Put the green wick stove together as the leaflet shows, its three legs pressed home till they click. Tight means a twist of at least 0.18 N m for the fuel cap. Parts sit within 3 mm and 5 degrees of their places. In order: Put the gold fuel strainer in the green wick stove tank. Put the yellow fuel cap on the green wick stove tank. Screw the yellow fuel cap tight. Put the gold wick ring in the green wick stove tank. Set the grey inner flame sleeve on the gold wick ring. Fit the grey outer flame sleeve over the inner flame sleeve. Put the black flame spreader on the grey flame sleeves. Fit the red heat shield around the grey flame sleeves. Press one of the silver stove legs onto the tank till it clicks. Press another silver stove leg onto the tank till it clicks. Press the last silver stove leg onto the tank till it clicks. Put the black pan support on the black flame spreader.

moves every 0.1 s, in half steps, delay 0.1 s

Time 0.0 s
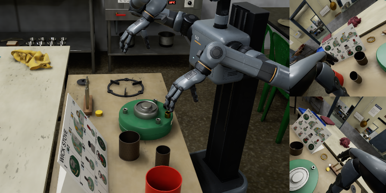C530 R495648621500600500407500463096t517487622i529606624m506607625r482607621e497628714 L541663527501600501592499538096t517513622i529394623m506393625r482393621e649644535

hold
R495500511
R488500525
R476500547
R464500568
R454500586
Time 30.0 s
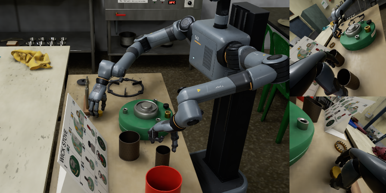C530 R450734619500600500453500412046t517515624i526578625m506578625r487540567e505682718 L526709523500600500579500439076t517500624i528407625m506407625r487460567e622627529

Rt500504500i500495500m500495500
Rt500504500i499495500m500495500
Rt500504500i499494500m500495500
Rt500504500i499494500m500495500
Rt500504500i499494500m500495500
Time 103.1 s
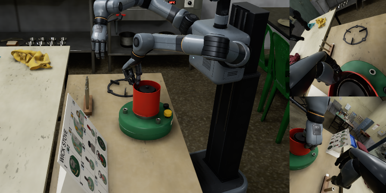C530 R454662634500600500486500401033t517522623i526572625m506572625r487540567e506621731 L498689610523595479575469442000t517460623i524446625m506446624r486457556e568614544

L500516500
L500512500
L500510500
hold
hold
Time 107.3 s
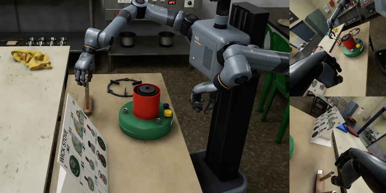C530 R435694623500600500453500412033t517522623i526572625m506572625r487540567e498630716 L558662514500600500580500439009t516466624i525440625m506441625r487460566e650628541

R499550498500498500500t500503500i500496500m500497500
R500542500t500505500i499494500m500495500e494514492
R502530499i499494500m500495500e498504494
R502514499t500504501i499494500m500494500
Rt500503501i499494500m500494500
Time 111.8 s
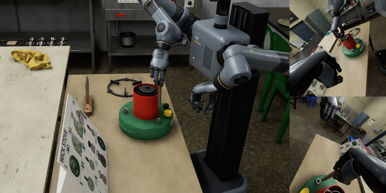C530 R523669577500600501469501405006t516534623i524555625m506557625r487542557e506604688 L558662514500600500580500439009t516466624i525440625m506441625r487460566e650628541

R501542502e491518494
R500530500e492514496
R500522500e495510496
R500512500
hold
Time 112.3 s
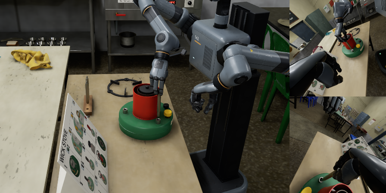C530 R523679577500600500469500405006t517534624i524555625m506557625r486543556e504608686 L558662514500600500580500439009t516466624i525440625m506441625r487460566e650628541

hold
hold
R501504502497500502500
R503508501
R504508502497500502500
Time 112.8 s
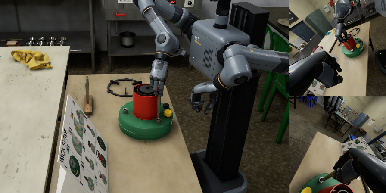C530 R523680577499600499469499405006t517534624i524555625m506557625r486543556e504609686 L558662514500600500580500439009t516466624i525440625m506441625r487460566e650628541

R503508501
R503514501
R502518499
R500518500
R498516501498500501500
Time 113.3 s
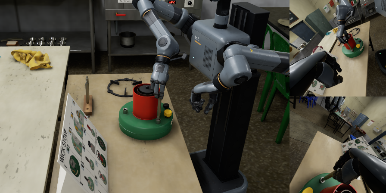C530 R523684577499600498469498405006t517534624i524555625m506557625r486543556e503611685 L558662514500600500580500439009t516466624i525440625m506441625r487460566e650628541

R501516502
R501514502
hold
hold
hold
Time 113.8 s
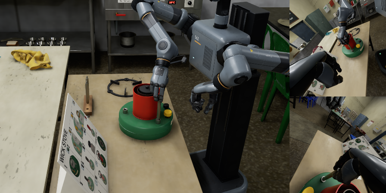C530 R523687577498600497469497405006t517534624i524555625m506557625r486543556e502614685 L558662514500600500580500439009t516466624i525440625m506441625r487460566e650628541

R500502500t504524491i499487495m500489495r500500501
R500506500t505529488i499484493m500487493
R500510500t505530488i499483493m500486493
R501514502
R501520502r500500499
R499526503
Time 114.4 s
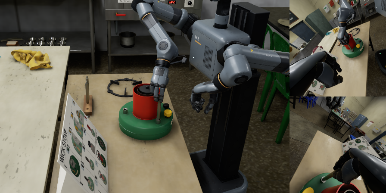C530 R523688577498600497469496405004t517535624i524555625m506556624r486543557e501614684 L558662514500600500580500439009t516466624i525440625m506441625r487460566e650628541

R498530501
R499530503t504530487e498508494
R499532503
hold
hold
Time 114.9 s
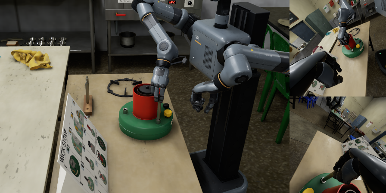C530 R523688577497600496469495405004t516535624i524554625m506556624r486543556e501614684 L558662515500600500580500439009t516466624i525440625m506441625r487460566e650628541

R497520502
R498508501
R498500501
R498492501
R500490500
R500492500
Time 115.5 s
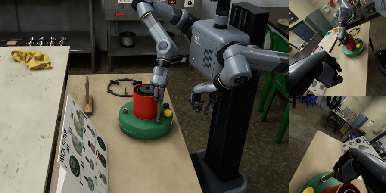C530 R523688577498600498469497405004t516535624i524554625m506557625r486543556e502614684 L558662514500600500580500439009t516466624i525440625m506441625r487460566e650629541

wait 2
Rt503523491i499488495m500489494
Rt501508498i500496499m500496499
Rt500499500i500501500m500501500
Rt500499500i500501500m500501500
R501496502t500499499i500501499m500502499
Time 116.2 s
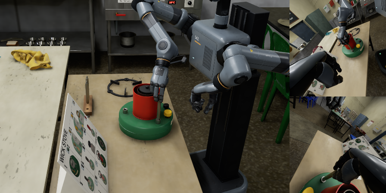C530 R523687577498600497469497405008t516532624i524556626m506558625r486543556e502614684 L557662514500600500580500439009t516466624i525440625m506441625r487460566e650628541

Rt500499499i500502499m500502499
Rt500496499i501507499m500505499r500499502
Rt500491500i501511499m500510500r500499505
Rt500494500i501510500m500507500r500497506
Rr500498506
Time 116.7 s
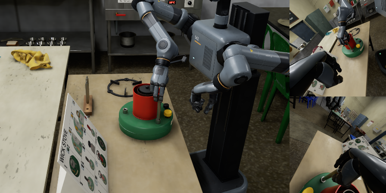C530 R523687577498600497469497405023t516526623i525565624m506567624r487542560e502613685 L558662514500600500580500439009t516466624i525440625m506441625r487460566e650628541

R500498500t501500500r500499505
R500482500r500500504
R497462502t500498500i500503500m500503500
R488440508t500497500e515464522
R472430519m500503500
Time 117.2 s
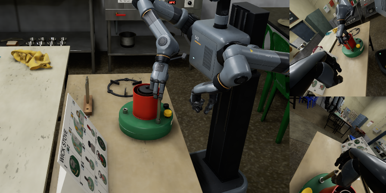C530 R523681577498600497469497405030t517524623i526570624m506570624r487540566e503611686 L558662514500600500580500439009t516466624i525440625m506441625r487460566e650628541

R440454540502504499500
R409492562502506499500
R394512569502506499500e493516579
R392518573502506499500e498516576
R394518572502506499500e499518570
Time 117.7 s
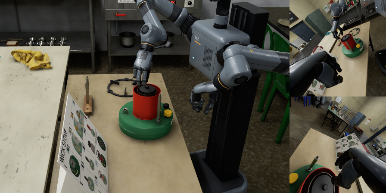C530 R502675591499600498466498406033t517522623i526571624m506572624r487540566e503609702 L557662514500600500580500439009t516466624i525440625m506441625r487460566e650628541

R396520570502506499500e501520562
R394520569502506499500e504520555
R393520570502506499500e505520547
R393520570500506500500e504520538
R393518570500506500500
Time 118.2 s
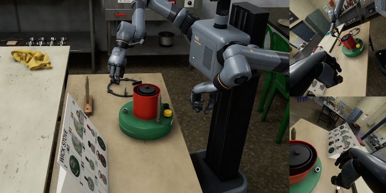C530 R473680610500600499461499408033t517522623i526571624m506572624r487540566e504614719 L558662514500600500580500439009t516466624i525440625m506441625r487460566e650628541

R393518570503506501500
R394518569503506501500
R398518567502506499500
R404516562500506500500e493522504
R419520552e493516497
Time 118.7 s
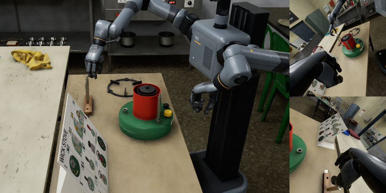C530 R445685629501600500455500410033t517522623i526571624m506572624r487540566e503621725 L558662514500600500580500439009t516466624i525440625m506441625r487460566e650628541

R439524539501504502500
R467528522
R487528509
R497516502
hold
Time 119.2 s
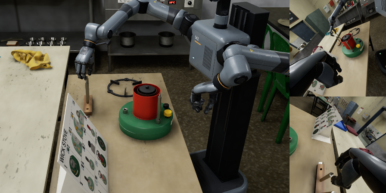C530 R433692636500600500453500411033t517522623i526571624m506572624r487540566e502625724 L558662514500600500580500439009t516466624i525440625m506441625r487460566e650628541

R500500500
hold
R500502500
R500516500
R500530500
R500544500
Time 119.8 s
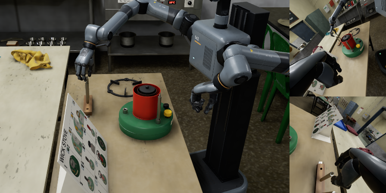C530 R433694636500600500453500412033t517522623i526571624m506572624r487540566e501626724 L558662514500600500580500439009t516466624i525440625m506441625r487460566e650628541

R500550500t500503500i500498500m500497500
R501544502t500505500i500496500m500495500
R502528499i500496500
R502514499t500504500i500496500m500495500
Rt500503500i500496500m500495500
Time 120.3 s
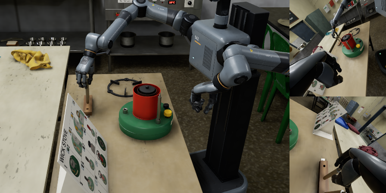C530 R433705636500600500453500412024t517527623i525568624m506567624r487540566e500630723 L557662514500600500580500439009t516466624i525440625m506441625r487460566e650628541

Rt500503500i500496500m500495500
Rt500503500i500496500m500495500
Rt500503500i500496500m500495500
Rt500503500i500496500m500495500
Rt500504500i500495500m500495500
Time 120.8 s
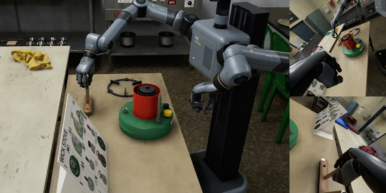C530 R433705636500600500453500412013t517531623i525561625m506559625r487540566e500631723 L558662514500600500580500439009t516466624i525440625m506441625r487460566e650628541

Rt500504500i500495500m500495500
Rt500499500i500495500m500500499
Rt500503500i500499500m500498499
Rt501510498i500497499m500495498r500501499
Rt501514496i500496498m500494498r500500497
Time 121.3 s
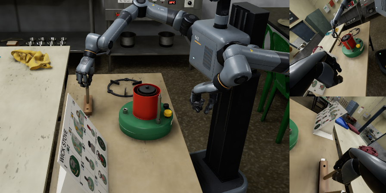C530 R433705636500600500453500412009t517532624i524557625m506556625r487540566e500631723 L558662514500600500580500439009t516466624i525440625m506441625r487460566e650628541

Rt501512496
Rt501512496i499494498m500492497r500500497
R500498500r500500497
R500486500r500500497e502490499
R500470500e504486502
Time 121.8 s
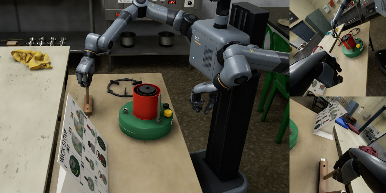C530 R433705636500600500453500412006t517534624i524557625m506555625r487540562e500631723 L558662514500600500580500439009t516466624i525440625m506441625r487460566e650628541

R500458500500498500500t501513496r500500497e505484504
R510456501500494500500e507484507
R537456494500484500500t501515496i499493498r500501498
R570462486499472498500t501516495i499492497m500491496
R599464482499458498500t501517495r500501499
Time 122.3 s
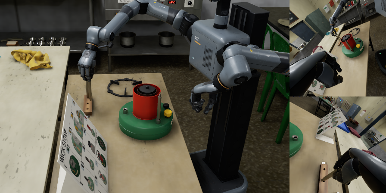C530 R439694635500600500461500408006t517534624i524557625m506556625r487541558e502626725 L557662514500600500580500439009t516466624i525440625m506441625r487460566e650629541

R617464481500446500500r500501499
R626464480502442499500r500501499e515488522
R630466478501440497500e511486512
R629466476501440497500e506490506
R628468479501440497500e502492499
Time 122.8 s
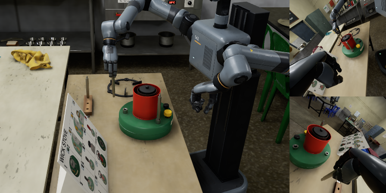C530 R471685630499600500510500400006t517534624i524557625m506556625r487542557e506623732 L558662514500600500580500439009t516466624i525440625m506441625r487460566e650628541

R626468480501440497500e498492489
R628466479501440497500e494490480
R625466478501442497500e489490473
R616470479501446497500e487490466
R601476482501454497500
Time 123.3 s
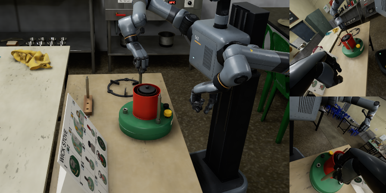C530 R504676624499600500559500420006t517534624i524557625m506556625r487542557e505621729 L558662514500600500580500439009t516466624i525440625m506441625r487460566e650628541

R582486486499464498500
R555506492499474498500
R528524495502484499500
R511528498502492499500
R504524499499496498500
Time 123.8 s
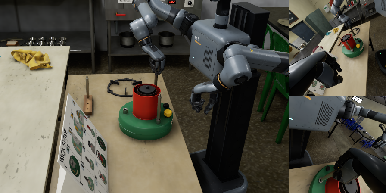C530 R520677621500600501578501438006t517534624i524557625m506556625r487542557e502621722 L558662514500600500580500439009t516466624i525440625m506441625r487460566e650628541

R501514502
hold
hold
hold
R500502500498500501500
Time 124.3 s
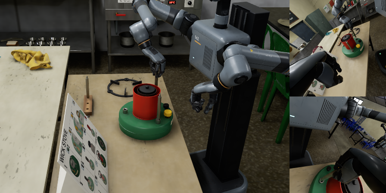C530 R520680621500600500579500438006t517534624i524557625m506556625r487542557e501623721 L558662514500600500580500439009t516466624i525440625m506441625r487460566e650628541

R500506500494500502500
R501506502493500500500
R501506502496500501500
R501514502
R500520500e498504501
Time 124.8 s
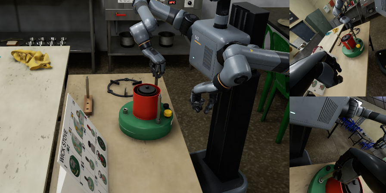C530 R520682621499600496579498439006t517534624i524557625m506556625r487542557e501623723 L558662514500600500580500439009t516466624i525440625m506441625r487460566e650628541

R500518500e499500498
R500516500e499502498
R500514500e499502498
R501512502
R501506502
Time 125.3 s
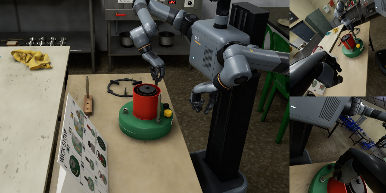C530 R520686621499600496579498439006t517534624i524557625m506556625r487542557e501624722 L558662514500600500580500439009t516466624i525440625m506441625r487460566e650628541

hold
R500500500
hold
Rt502519493i499491497m500489494r500501500
R500502500t503528487i499486494m500485491
R500504500t503529487i499485494m500484491
R500508500t503529487m500483491
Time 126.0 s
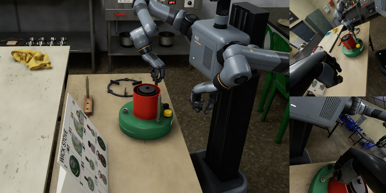C530 R520687621499600496579498439005t517535623i524556625m506555625r486543557e501625722 L558662514500600500580500439009t516466624i525440625m506441625r487460566e650628541

R500512500i499485494
R501518502
R499524503
R499526503
R499528503
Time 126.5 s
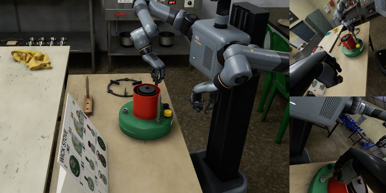C530 R520688620499600495579498438004t517535623i524556625m506555625r486543557e501625722 L558662514500600500580500439009t516466624i525440625m506441625r487460566e650628541

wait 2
R499518503
R499506503
R499498503
R499492503
R501490502
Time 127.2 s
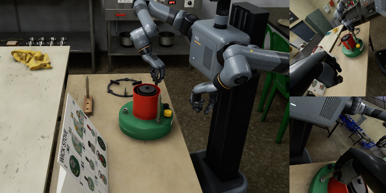C530 R520688621499600496579498439005t517535623i524556625m506555625r486543557e501625722 L557662514500600500580500439009t516466624i525440625m506441625r487460566e650629541

hold
hold
Rt503523491i499488495m500487493
R500492500498500501500t501508498i500496499m500496498
Rt500499500i500501500m500501500
Rt500499500i500501500
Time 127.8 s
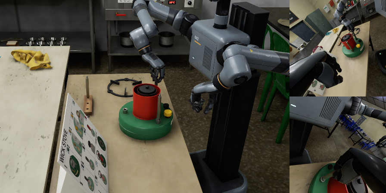C530 R520687621499600496579498439007t517534624i524557625m506556626r486543557e501625723 L557662514500600500580500439009t516466624i525440625m506441625r487460566e650628541

Rt500499500i500501500m500501500
R501500502t500498499i500502499m500502499
Rt500495499i501506499m500507499r500499501
Rt500491500i501511500m500513499r500499505
Rt500494500i501508500m500510499r500497507
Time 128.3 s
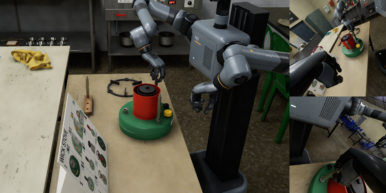C530 R520686621499600495579498439017t517529623i525562624m506562625r487542558e501625723 L558662514500600500580500439009t516466624i525440625m506441625r487460566e650628541

Rt500498500m500504499r500498507
R500498500
R500482500m500499500r500500503
R497462499t500497500i500503500m500503500e507482503
R488440503500506500500e513472508
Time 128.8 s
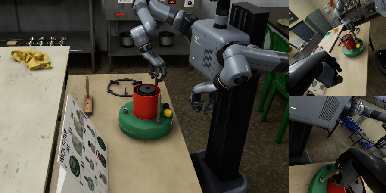C530 R520684621499600495579498439027t517525623i526569624m506569624r487540566e501625723 L557662514500600500580500439009t516466624i525440625m506441625r487460566e650628541

R468432510502514499500
R431458523502528499500
R397494533502540499500
R380516540502546499500
R379522538502546499500e517504532
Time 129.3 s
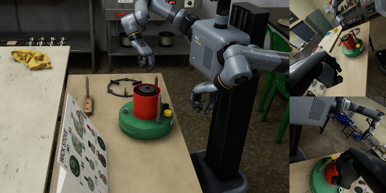C530 R503674626499600496562498422033t517522623i526571624m506572624r487540567e506621730 L558662514500600500580500439009t516466624i525440625m506441625r487460566e650628541

R380522537503548501500
R379520538503548501500
R380522540503548501500
R380524540501548502500
R377522539501548502500e496506498
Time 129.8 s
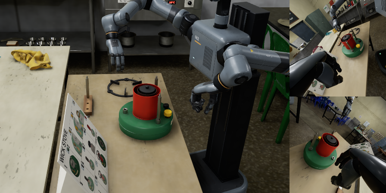C530 R470680638499600499522499402033t517522623i526571624m506572624r487540567e508624736 L558662514500600500580500439009t516466624i525440625m506441625r487460566e650628541

R379522538502548499500e492502488
R384520535501546502500
R393522531501542502500
R413524528501534502500
R432528521501526502500
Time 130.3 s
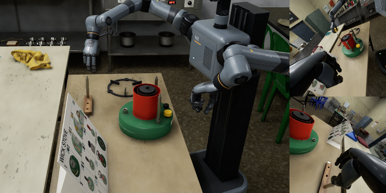C530 R439686648500600500480500402033t517522623i526571624m506572624r487540567e506626733 L558662514500600500580500439009t516466624i525440625m506441625r487460566e650628541

R461528510500516500500
R485528503500510500500
R497516499
R500504500
hold
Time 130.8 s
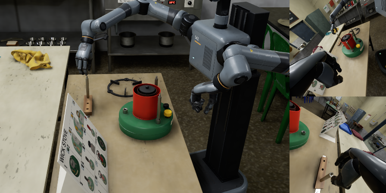C530 R432692650501600500469500405033t517522623i526571624m506572624r487540567e504629731 L558662514500600500580500439009t516466624i525440625m506441625r487460566e650628541

hold
R500516500
R502532499
R502546499
R502550499501498502500t500502500i500498500m500498500e493512493
R500542500t500504500i500496500m500496500e497508495
